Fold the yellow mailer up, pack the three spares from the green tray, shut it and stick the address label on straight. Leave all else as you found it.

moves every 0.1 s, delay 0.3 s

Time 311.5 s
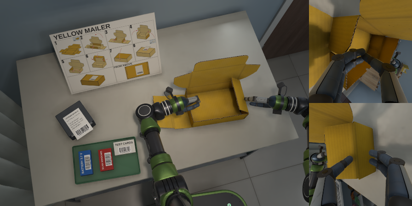C570 R604815366427561531566574510038t500473645i512528647m488528646e638767271 L546817364576559529555419520000t500510644i512502643m488501644e515763269

R487507498499500504500t500494501 Li500491503
R486509497498500506500
R487509497499500502500t500496501
R488508498501500493500t500498501 Lm500495502
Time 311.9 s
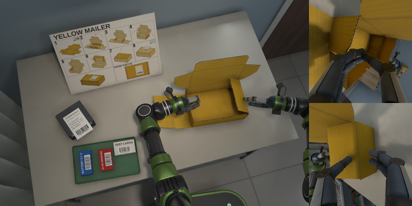C570 R603816365425559531564576510041t500470645i512528647m488528646e638767271 L546817364576559529555419520000t500510644i512502643m488501644e515763269

R490506498503500483500t500500501 Li500491503
R491506499504500477500t500502500
R492506499505500474500t500503500
R492508499505500473500t500504499i500497500m500498500
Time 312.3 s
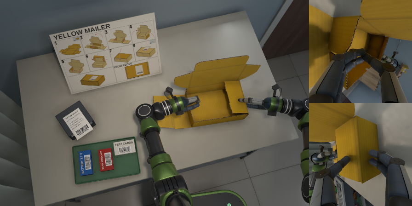C570 R599818365427561531567574510045t500466646i512528647m488528646e637767270 L546817364576559529555419520000t500510644i512502643m488501644e515763269

R493508499505500473500t500506498i500495499m500496499
R493509499505500473500 Lm500495502
R494510499505500473500t500506499i500496499m500495499
R494511499505500473500t500504500
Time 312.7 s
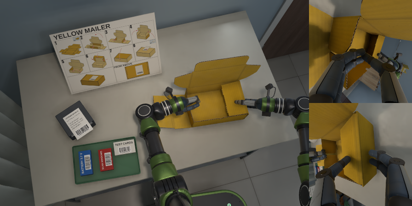C570 R597820364447578535585552513041t500469645i512526647m488527646e634768264 L546817364576559529555419520000t500510644i512502643m488502644e515763269

R494511499505500473500
R494511500505500473500t500501500m500497500
R496509500504500478500t500499500m500498500 Lt500499500
R497507500502500486500i500500501m500499500
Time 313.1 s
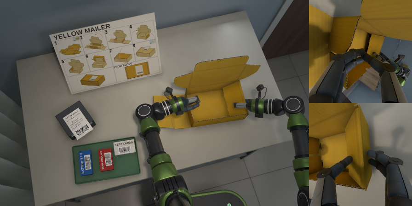C570 R596823364472588539596524515034t500473645i512523646m488525646e633769260 L546817364576559529555419520000t500510644i512502643m488502644e515763269

Rt500499500
Ri500499500
R500502501500500499500t500499501m500500501
Ri500499500
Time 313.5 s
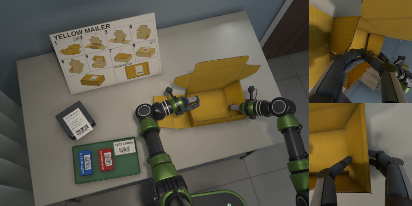C570 R595825364489590541599505515037t500471645i512525647m488526646e632769259 L546817364576559529555419520000t500510644i512502643m488502644e515763269

hold
R500502500t500502499i500497499m500497499
R501504500502500498500t500510498i500491498m500492498
R502507500504500496500t500515496i500487496m500488497 Lm500496501
R503508500506500496500t500515496
R503509500506500498500t500513496i500486496m500488497 Lm500496502
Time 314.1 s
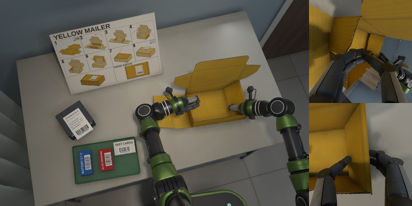C570 R595825364490590541599504515038t500470645i512525647m488526647e632769259 L546817364576559529555419520000t500510644i512502643m488502644e515763269

R503508499506500500500t500510497i500486496m500487496
R502507499506500501500t500508498i500486496m500487496
R502506499505500501500t500509498i500486496m500488497
R503505500504500501500t500510497i500486496m500488497
